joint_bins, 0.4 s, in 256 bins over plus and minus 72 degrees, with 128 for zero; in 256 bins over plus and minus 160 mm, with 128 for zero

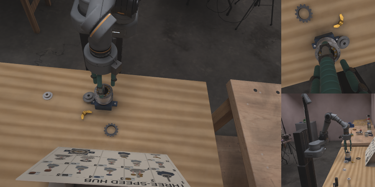R joints -59 68 16 115 -16 58 -51, 449 84 138, 0 0 -100, 45 -89 0, 62. Torso joints 774. Base. Camera 868 162 795, -52 9 -85, -3 99 12

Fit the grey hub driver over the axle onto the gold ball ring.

137 129 114 131 125 140 98 118 128 128 128 128
